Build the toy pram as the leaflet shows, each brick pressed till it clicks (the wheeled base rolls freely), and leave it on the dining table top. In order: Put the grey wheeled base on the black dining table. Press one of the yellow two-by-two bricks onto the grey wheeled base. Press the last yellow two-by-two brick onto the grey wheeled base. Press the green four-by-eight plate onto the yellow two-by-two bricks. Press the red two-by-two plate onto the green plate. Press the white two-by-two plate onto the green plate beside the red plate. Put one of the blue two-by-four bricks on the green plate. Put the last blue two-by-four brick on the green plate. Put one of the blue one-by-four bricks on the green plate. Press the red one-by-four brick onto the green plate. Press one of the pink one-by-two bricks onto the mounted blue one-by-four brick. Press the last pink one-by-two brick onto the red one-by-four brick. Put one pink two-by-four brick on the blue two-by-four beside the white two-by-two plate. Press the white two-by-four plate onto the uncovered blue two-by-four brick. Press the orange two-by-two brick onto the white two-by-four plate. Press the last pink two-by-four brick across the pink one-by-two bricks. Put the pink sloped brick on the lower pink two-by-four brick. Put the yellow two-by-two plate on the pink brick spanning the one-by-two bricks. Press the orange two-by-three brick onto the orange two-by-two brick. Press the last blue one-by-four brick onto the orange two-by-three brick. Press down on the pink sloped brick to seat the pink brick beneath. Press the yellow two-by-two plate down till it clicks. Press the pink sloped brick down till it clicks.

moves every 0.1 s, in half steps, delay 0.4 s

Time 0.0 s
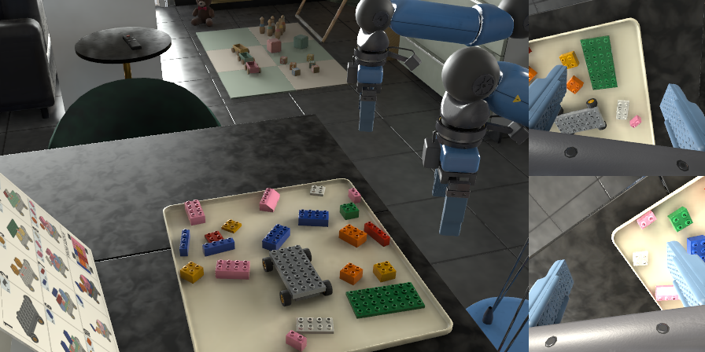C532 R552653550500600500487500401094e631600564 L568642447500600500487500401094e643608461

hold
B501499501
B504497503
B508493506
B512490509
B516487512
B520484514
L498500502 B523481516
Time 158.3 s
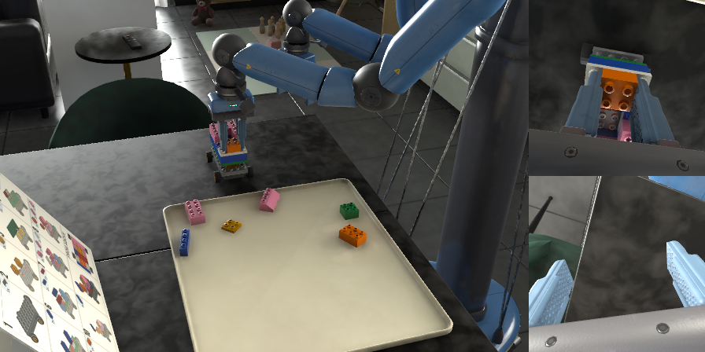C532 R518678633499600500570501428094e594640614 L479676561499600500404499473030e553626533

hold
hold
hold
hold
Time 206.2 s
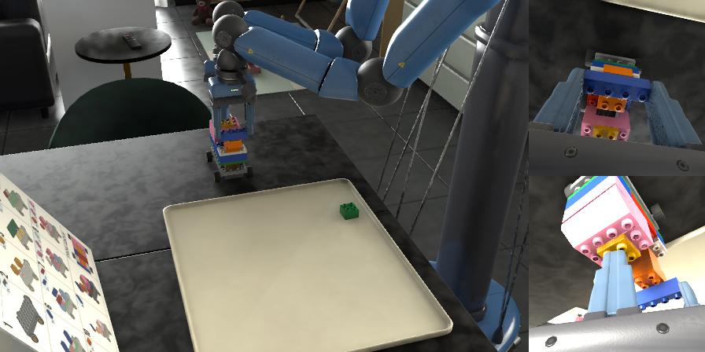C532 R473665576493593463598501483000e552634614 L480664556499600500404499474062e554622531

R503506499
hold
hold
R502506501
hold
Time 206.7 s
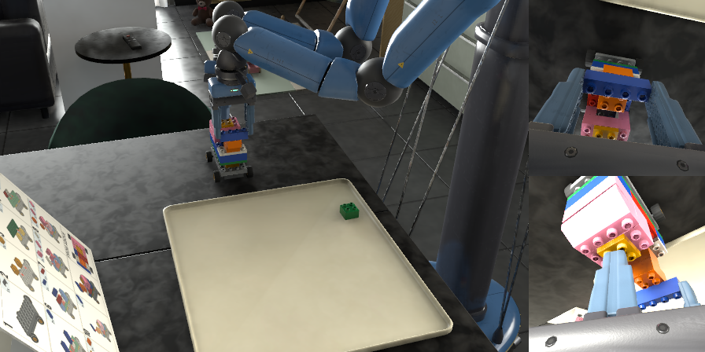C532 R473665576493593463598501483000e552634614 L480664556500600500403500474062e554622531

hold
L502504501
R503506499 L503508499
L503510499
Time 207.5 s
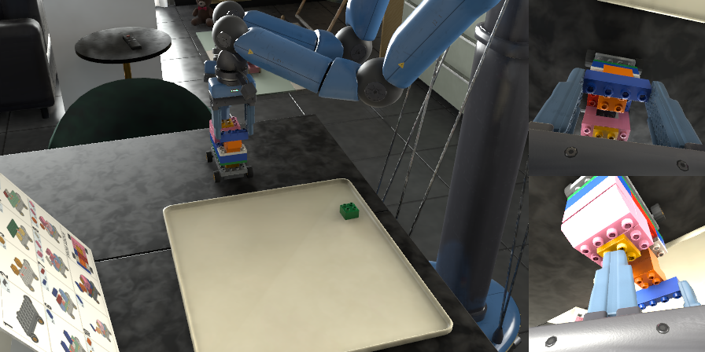C532 R473665576493593463598501482000e552634614 L480664556499600500403499474062e554622531

hold
hold
hold
L499500502501500498510
hold
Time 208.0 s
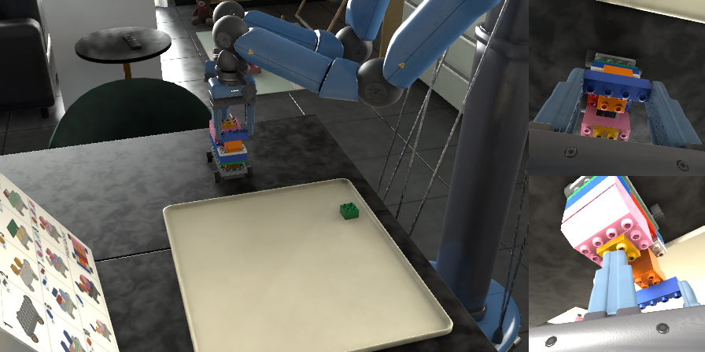C532 R473665576493593463598501482000e552634614 L480664556499600500403499474062e554623531

L500500500
hold
hold
hold
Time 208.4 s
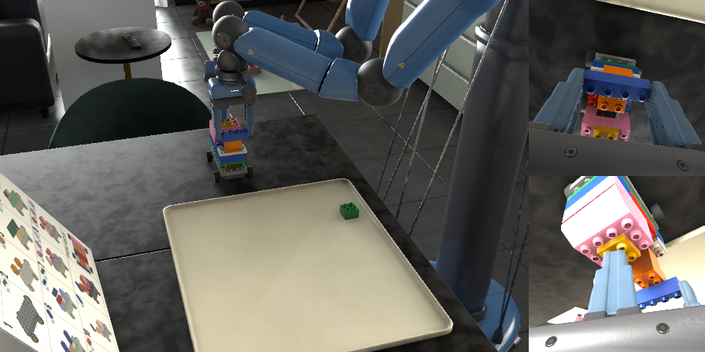C532 R473665576493593463598501482000e552634614 L480664556500600500403500474062e554622531

hold
R502508501
R502512501
R502514501
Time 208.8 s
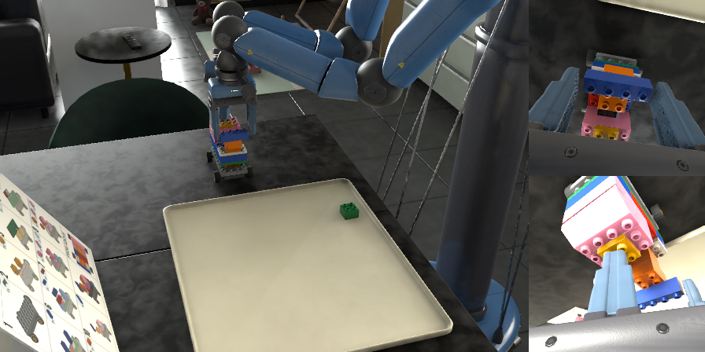C532 R473665576493593463598501482000e552634614 L480664556500600500403500474072e554622531

R504516501
hold
R502512501
R500508500
R500504500
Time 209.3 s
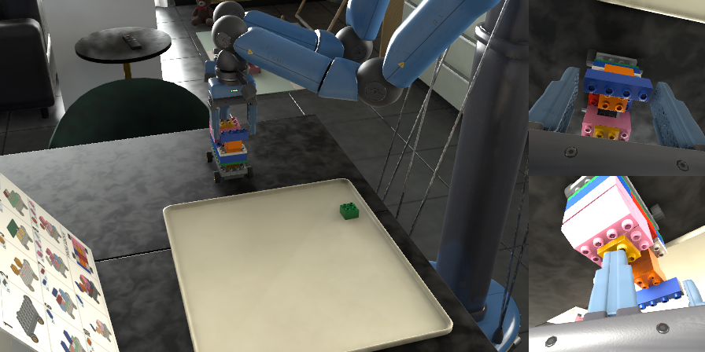C532 R473665576493593463598501483000e552634614 L480664556500600500403500474072e554622531

hold
hold
hold
R500496500506494500500 L497482501503500509500
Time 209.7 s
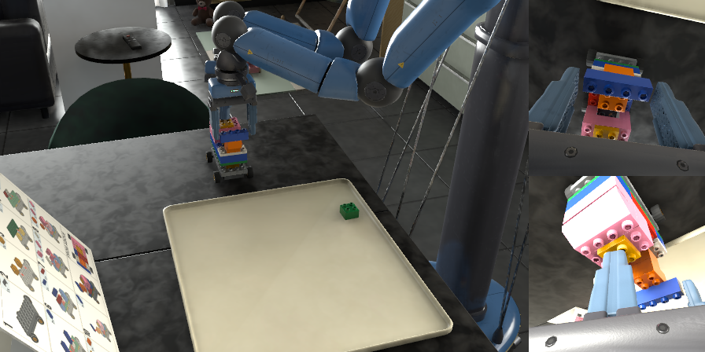C532 R473665576493593463598501483000e552634614 L480664556500600500403500474072e554622531

R501490504513486500540 L496462499504500518522
R499488510516480501540 L501446485505500516500
R499492516523476501540 L506442468503500511500
R498498518524472504540 L512460445501500509500
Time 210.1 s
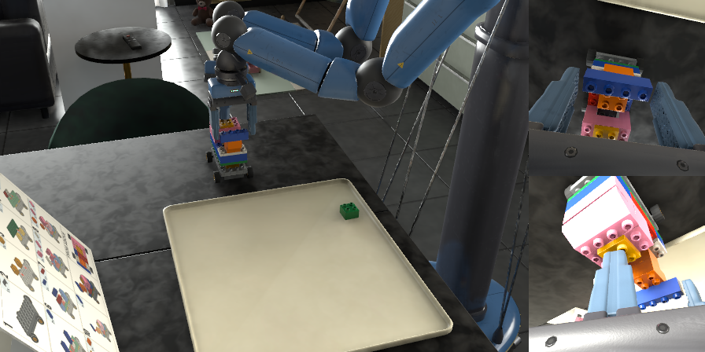C532 R473665576493593463598500483000e552634614 L480664556500600500403500474072e554622531

R498502518523472506540 L515484429501500511500
R496504520525474508540 L514498437499500508500
R496506520525474508534 L512500458499500504500
R499510516521478501500 L505500478499500502500
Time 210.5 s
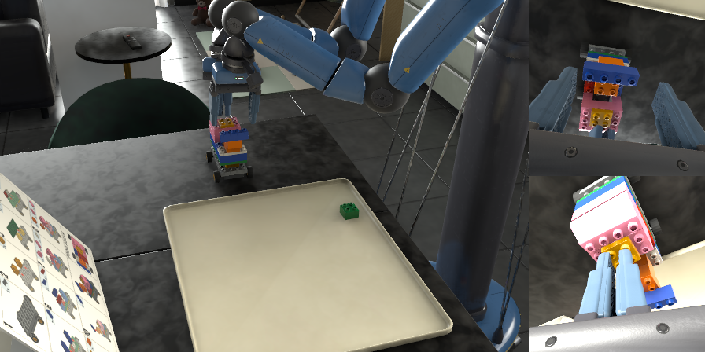C532 R473663579497597475600502497014e548633612 L480654553489599504404490474083e558625528

R499512515517484493500
R499508508511492493500
L499500502
hold
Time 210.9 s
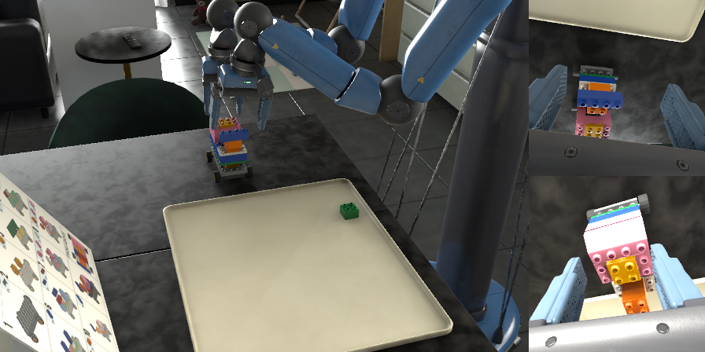C532 R472664583495600492598506518072e547633610 L483652540483598504405484474094e563629523

hold
hold
hold
R499510502501500498500
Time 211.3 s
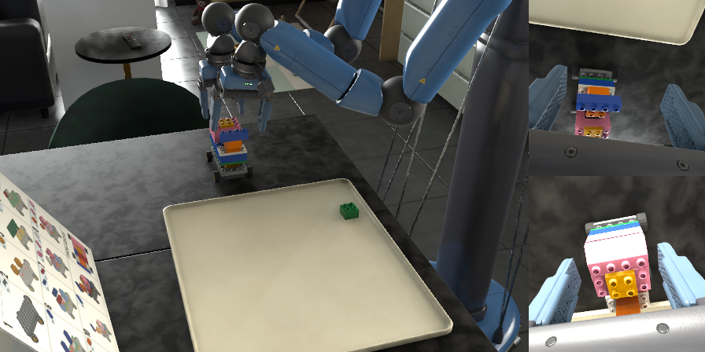C532 R472666585500600500597500526077e545632609 L483652539483598504405484474094e564629522

R499518504
R499522502
R500522500
R500520500
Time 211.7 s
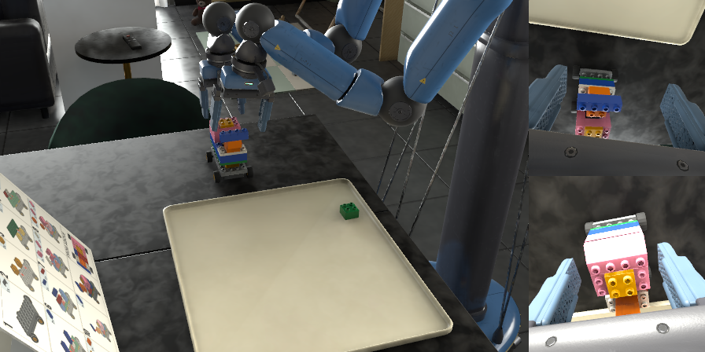C532 R472666585499600500597501526077e545632609 L483652539483598504405484474094e564629522

R500516500500500500460
R500510500500500500460
R500506500500500500460
R500502500500500500460
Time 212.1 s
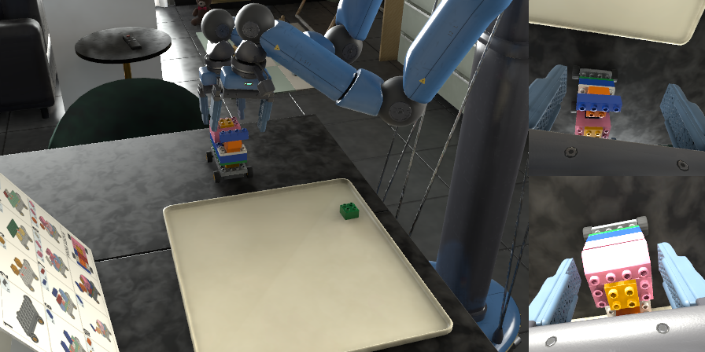C532 R472670585500600500597499526077e545632609 L483652539483598504405484474094e564629522

R502502501500500500460
R502502501500500500490
R502502501500500500490
R502502501500500500490
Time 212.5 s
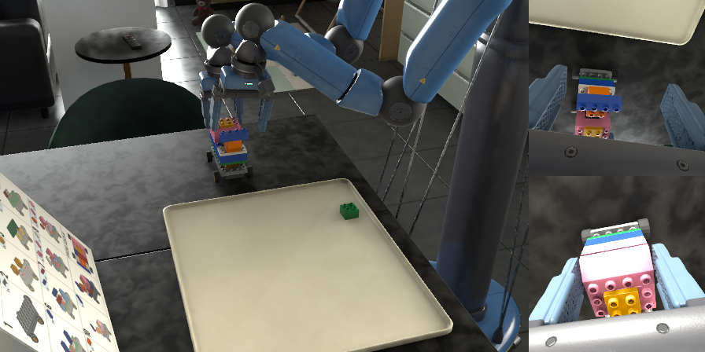C532 R472673585500600500597499526063e546632609 L483652539483598504405484474094e564629522

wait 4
R502508501
R504516501
R508524503
R509532503
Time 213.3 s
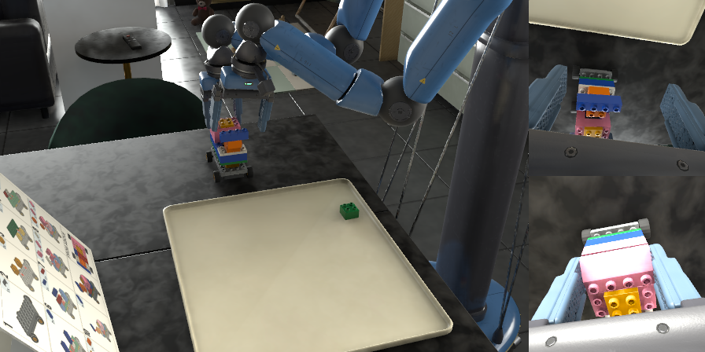C532 R472673585500600500597500526062e546632609 L483652539483598504405484474094e564629522

hold
R507530504
R503518503
R501506503
